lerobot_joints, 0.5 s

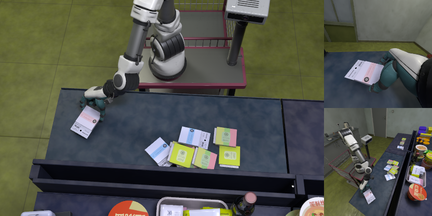R joints -34 0 -59 137 114 -44 -27, 601 -388 37, 37 -21 -90, -49 -87 0, 50, tips 15 2 125, 15 90 126, 6 45 63, -10 42 56. Camera 1246 -87 1306, -46 -2 -89, -2 100 -2
{"j1.pos": -33.7, "j2.pos": -0.2, "j3.pos": -58.6, "j4.pos": 136.5, "j5.pos": 114.3, "j6.pos": -43.6, "j7.pos": -26.7, "grip.pos": 52, "thumb_x.pos": 15.0, "thumb_y.pos": 2.1, "thumb_z.pos": 124.5, "index_x.pos": 14.8, "index_y.pos": 90.0, "index_z.pos": 125.6, "middle_x.pos": 6.1, "middle_y.pos": 44.8, "middle_z.pos": 63.0, "ring_x.pos": -10.0, "ring_y.pos": 42.4, "ring_z.pos": 55.9}

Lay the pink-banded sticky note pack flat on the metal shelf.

{"j1.pos": -33.4, "j2.pos": 2.2, "j3.pos": -58.7, "j4.pos": 140.3, "j5.pos": 105.0, "j6.pos": -40.0, "j7.pos": -13.3, "grip.pos": 36, "thumb_x.pos": 14.7, "thumb_y.pos": 15.7, "thumb_z.pos": 124.7, "index_x.pos": 16.2, "index_y.pos": 76.6, "index_z.pos": 125.9, "middle_x.pos": 6.1, "middle_y.pos": 44.9, "middle_z.pos": 63.0, "ring_x.pos": -10.0, "ring_y.pos": 43.4, "ring_z.pos": 55.9}
